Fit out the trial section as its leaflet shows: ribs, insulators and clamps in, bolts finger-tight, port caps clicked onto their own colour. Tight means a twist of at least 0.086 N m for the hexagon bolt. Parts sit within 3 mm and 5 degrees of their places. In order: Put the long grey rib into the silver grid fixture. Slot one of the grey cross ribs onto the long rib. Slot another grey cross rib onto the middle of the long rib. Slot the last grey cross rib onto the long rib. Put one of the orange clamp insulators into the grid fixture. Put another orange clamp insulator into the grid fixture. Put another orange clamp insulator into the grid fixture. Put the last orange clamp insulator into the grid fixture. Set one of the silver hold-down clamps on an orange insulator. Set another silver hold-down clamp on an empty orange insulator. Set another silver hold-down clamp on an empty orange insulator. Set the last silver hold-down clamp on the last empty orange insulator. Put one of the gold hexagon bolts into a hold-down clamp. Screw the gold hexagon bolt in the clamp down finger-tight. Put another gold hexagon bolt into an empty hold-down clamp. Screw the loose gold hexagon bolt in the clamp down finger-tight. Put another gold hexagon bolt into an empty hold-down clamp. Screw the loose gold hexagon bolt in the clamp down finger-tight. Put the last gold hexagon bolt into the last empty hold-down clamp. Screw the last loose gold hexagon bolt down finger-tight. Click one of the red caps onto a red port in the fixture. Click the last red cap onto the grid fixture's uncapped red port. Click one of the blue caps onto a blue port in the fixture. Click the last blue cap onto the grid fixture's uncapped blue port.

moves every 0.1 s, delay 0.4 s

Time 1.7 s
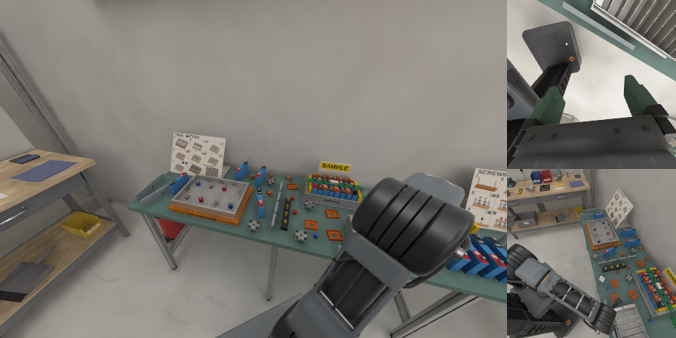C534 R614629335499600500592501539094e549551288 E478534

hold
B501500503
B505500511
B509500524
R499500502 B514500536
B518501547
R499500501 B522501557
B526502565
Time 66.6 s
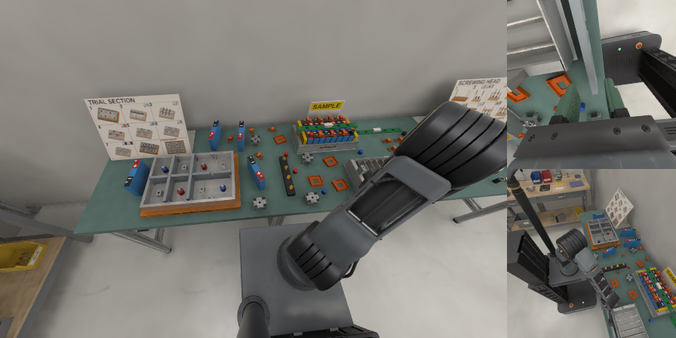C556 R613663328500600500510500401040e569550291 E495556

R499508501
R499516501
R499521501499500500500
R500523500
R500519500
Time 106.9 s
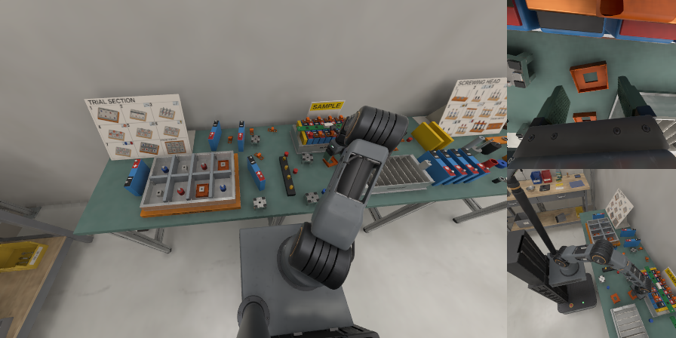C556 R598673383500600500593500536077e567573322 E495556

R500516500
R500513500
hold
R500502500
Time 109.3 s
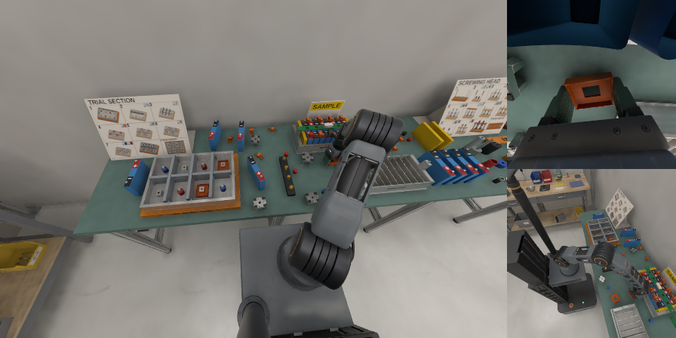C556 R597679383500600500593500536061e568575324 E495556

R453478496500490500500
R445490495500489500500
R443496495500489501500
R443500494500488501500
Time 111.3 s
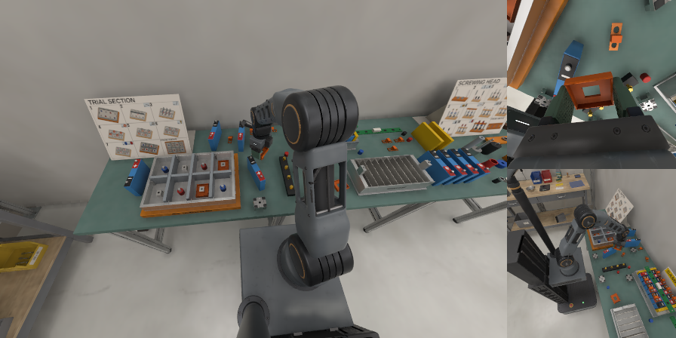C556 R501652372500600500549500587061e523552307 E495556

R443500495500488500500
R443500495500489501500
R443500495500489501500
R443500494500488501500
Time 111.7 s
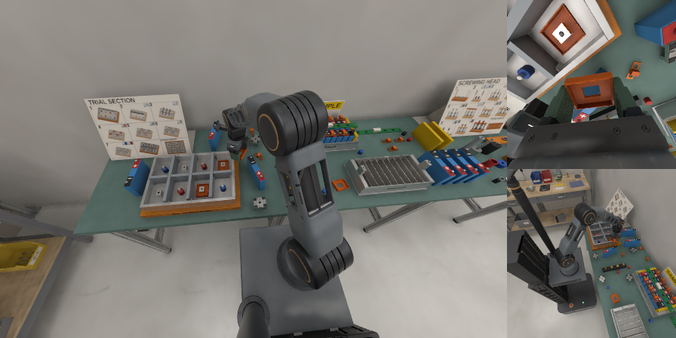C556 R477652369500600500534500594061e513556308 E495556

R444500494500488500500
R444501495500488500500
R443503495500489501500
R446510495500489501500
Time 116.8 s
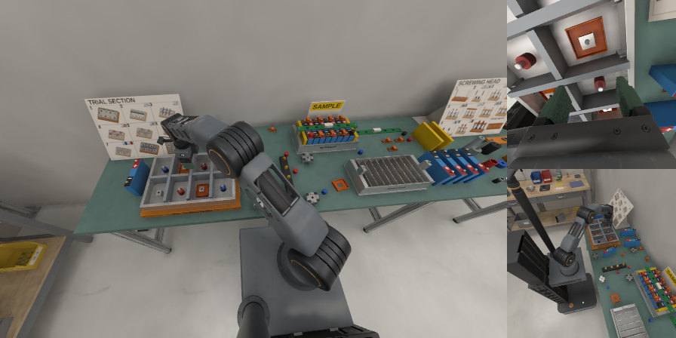C556 R431654361499600501501499600072e488574309 E495556

R557500494500512499500
R557500495500512499500
R557500495499512500500
R557501495499512500500
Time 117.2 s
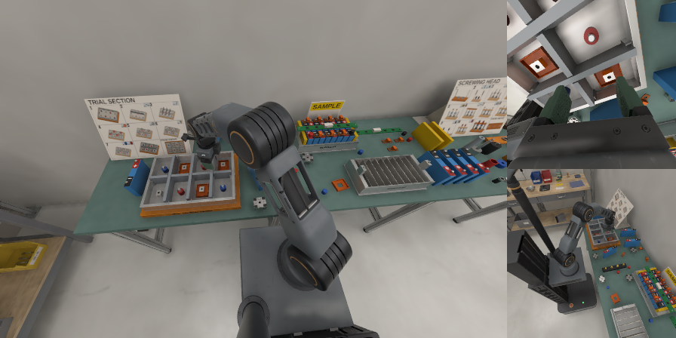C556 R455652359499600500519500598072e501560305 E495556

R557500495500512499500
R557500495500512499500
R557500495500512499500
R557500495500512499500
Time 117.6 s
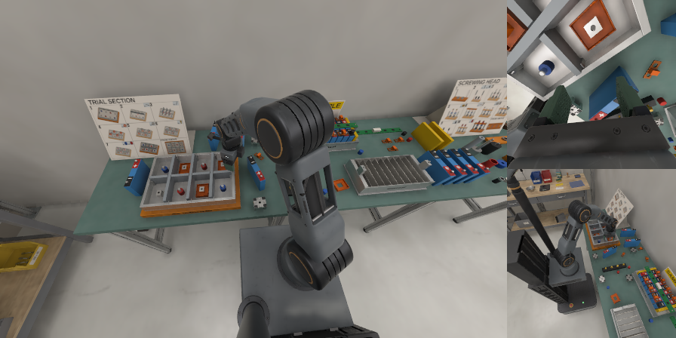C556 R479652357499600500536500593072e514551301 E495556

R557500495500513500500
R557500495500513500500
R557500496500512499500
R557500496500512499500
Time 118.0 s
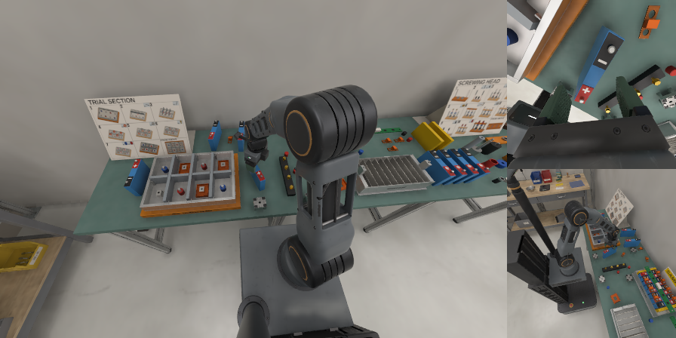C556 R503652356500600500551500586072e524546297 E495556

R557501495499512499500
R558500495500512499500
R558500495500512499500
R557500495500512499500
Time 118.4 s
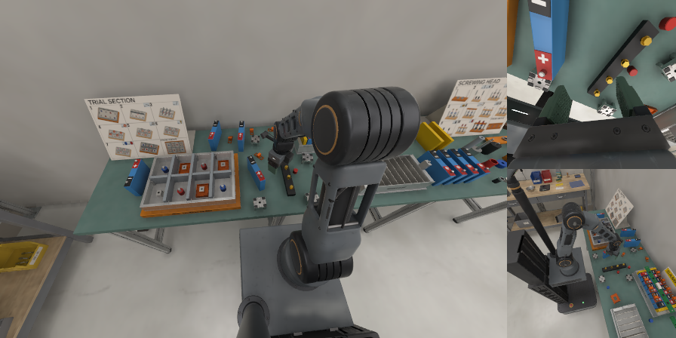C556 R526652354499600500566500575072e533544293 E495556

R558500496499512499500
R558500496500512499500
R558501495500512499500
R558504495500512499500
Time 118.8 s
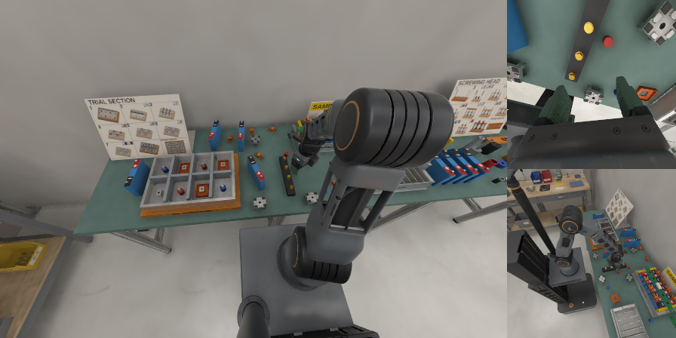C556 R550652352499600500578500562072e540543292 E495556

R557508496500512500500
R555514496500512500500
R551522496500510499500
R540533497499508499500
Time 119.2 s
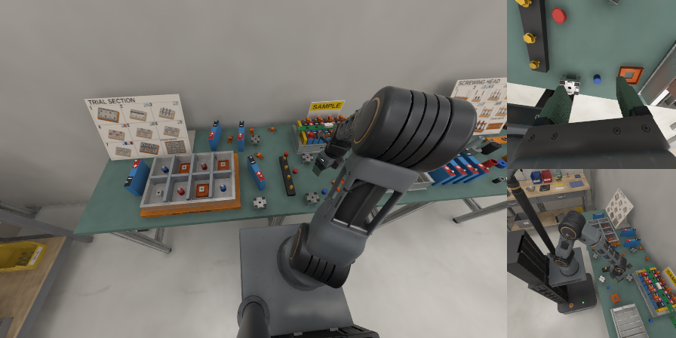C556 R574653350500600500588500548072e548544293 E495556

R528539499499506499500
R515535500500503499500
R505525500
R501513501
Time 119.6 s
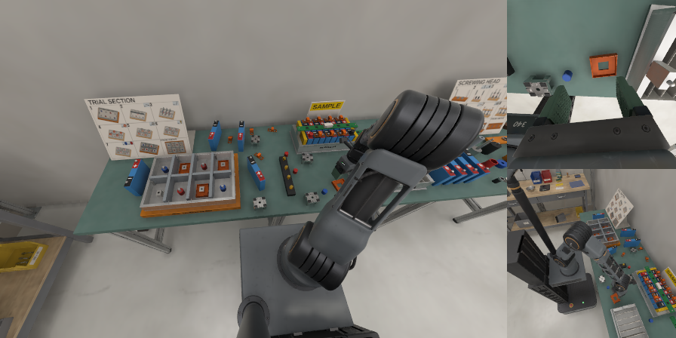C556 R595660348499600500594501533072e560549298 E495556

hold
hold
hold
R499507500
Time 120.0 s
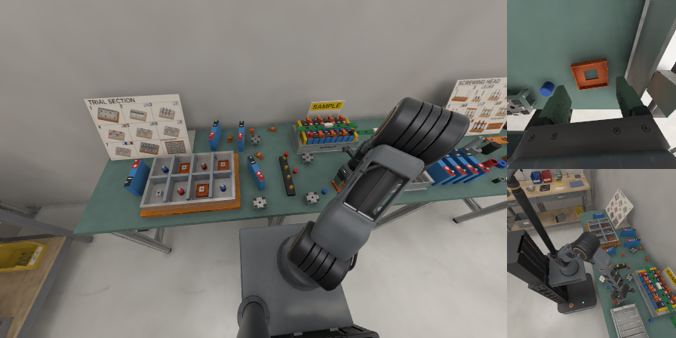C556 R601673348500600500596500529072e568556304 E495556

R499514500500501500500
R499519500
R499518500
R499516500
R500512500
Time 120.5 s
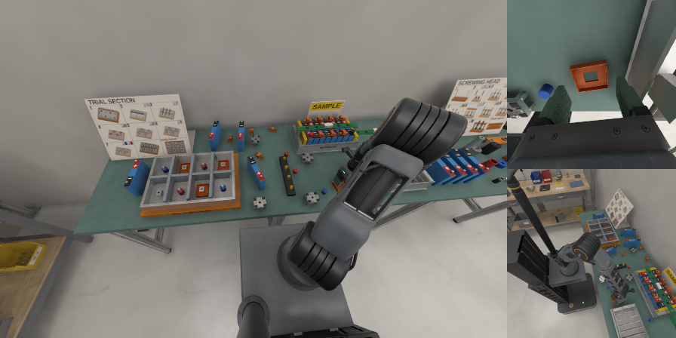C556 R601674348500600500596500530072e569558306 E495556

R500507500
hold
hold
R500500500500500500460
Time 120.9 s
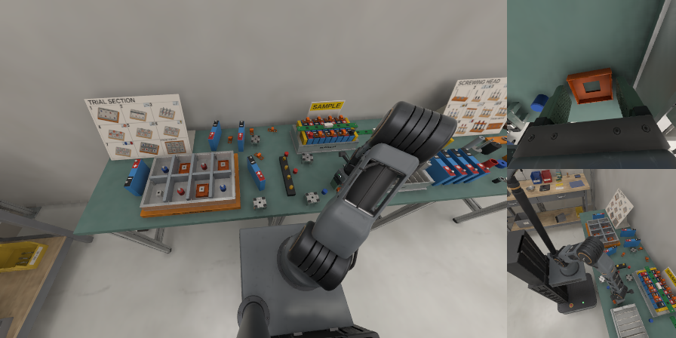C556 R600681348500600500596500529072e571562309 E495556

R500500500500500500460
R500500500500500500460
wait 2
R500500500500500500460
R500500500500500500490
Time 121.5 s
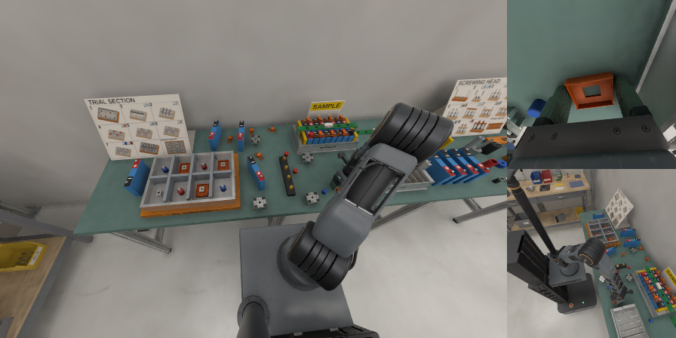C556 R600683348500600500596500529072e572563310 E495556

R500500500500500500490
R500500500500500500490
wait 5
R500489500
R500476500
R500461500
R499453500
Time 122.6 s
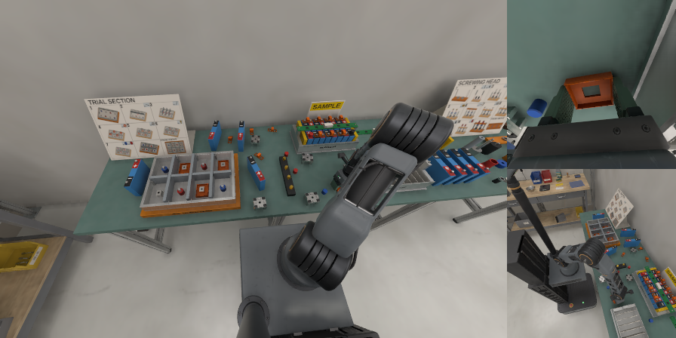C556 R601683348500600500596500529061e572563310 E495556

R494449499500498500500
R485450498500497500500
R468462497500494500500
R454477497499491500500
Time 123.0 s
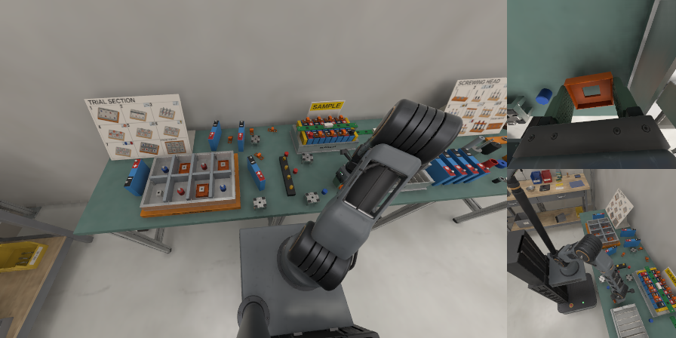C556 R600674348500600500596500529061e569558306 E495556

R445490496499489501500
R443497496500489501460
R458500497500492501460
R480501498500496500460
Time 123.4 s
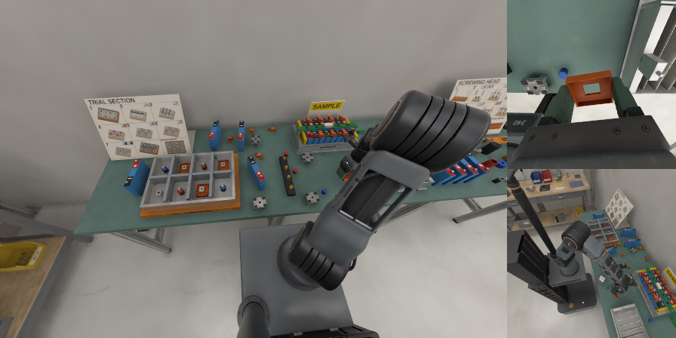C556 R594654347501600501594499533062e558547295 E495556

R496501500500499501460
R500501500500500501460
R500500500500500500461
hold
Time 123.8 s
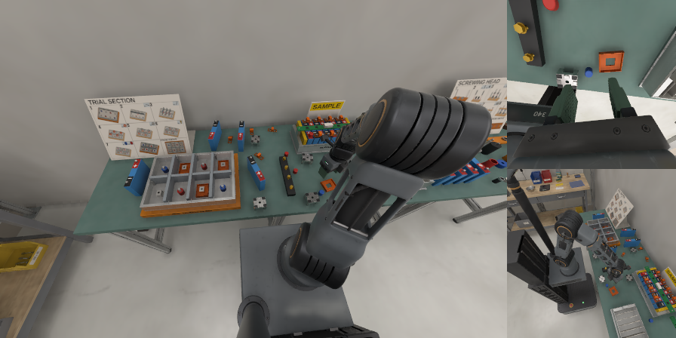C556 R573651345501600500589499546051e548543289 E495556

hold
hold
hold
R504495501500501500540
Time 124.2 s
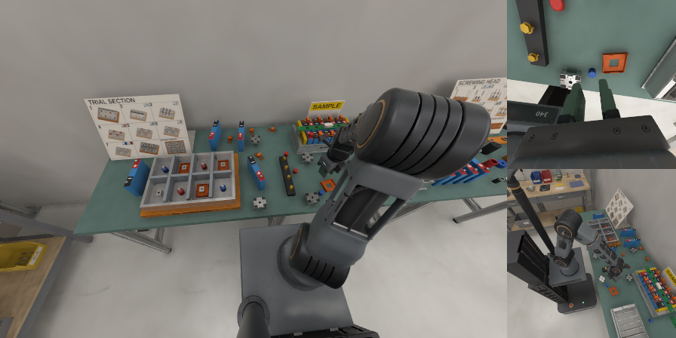C556 R572652345500600500588500547021e548543289 E495556

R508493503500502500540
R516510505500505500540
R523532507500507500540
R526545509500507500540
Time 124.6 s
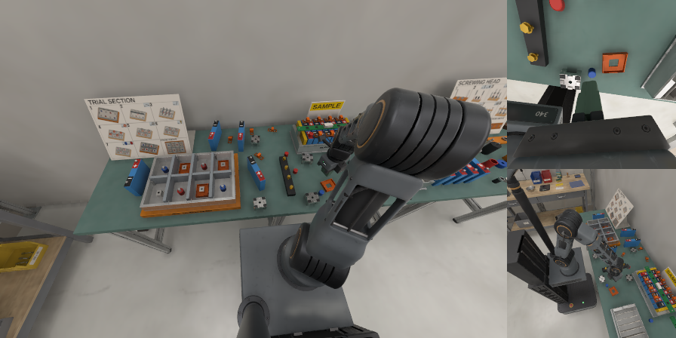C556 R572652345500600500588499547000e548543289 E495556

R523545508500506500540
R516537505500505500540
R510527503500503500535
R505514502
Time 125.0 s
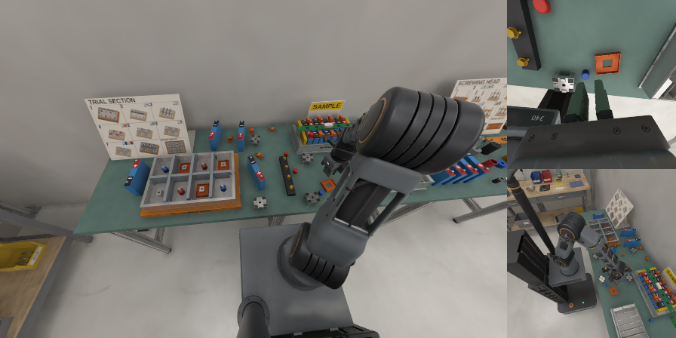C556 R578656347500600500591500541018e552545294 E495556

hold
hold
hold
R501507499500501500500
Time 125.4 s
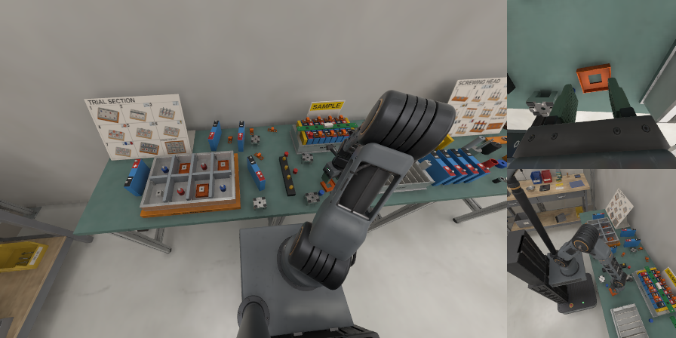C556 R585672350500600500594500535054e561554305 E495556

R502514498
R502518499
R501518500
R500516500
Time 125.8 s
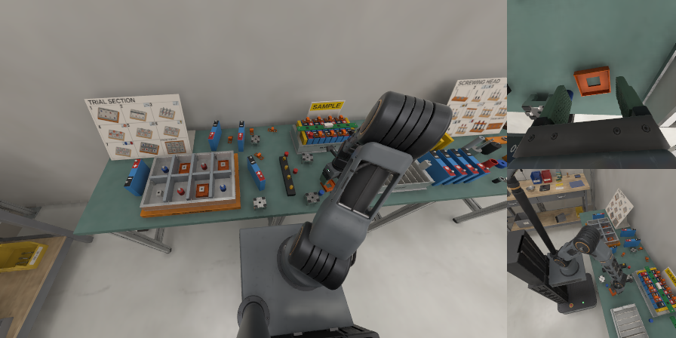C556 R586673350500600500594500535071e561555306 E495556

R500512500
R500506500
hold
hold
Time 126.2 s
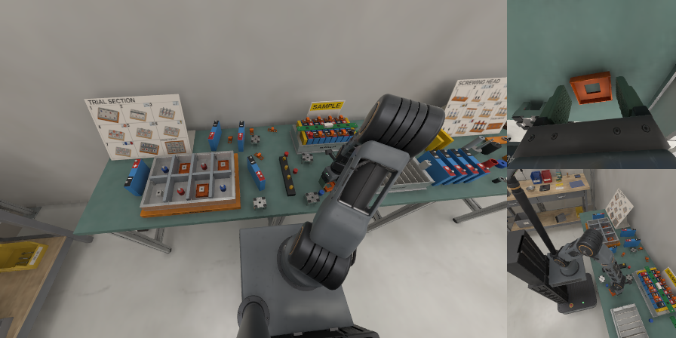C556 R586680350500600500594500534071e564558310 E495556

R500500500500500500460
R500500500500500500460
R500500500500500500460
hold
hold
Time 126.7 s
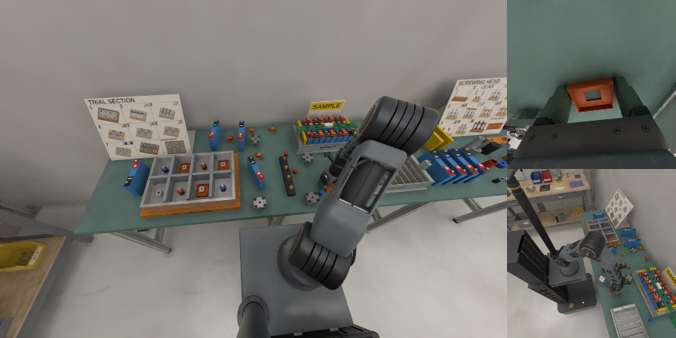C556 R586683349500600500594500534071e565560312 E495556

R500500500500500500460
R500500500500500500490
R500500500500500500490
R500500500500500500490
hold
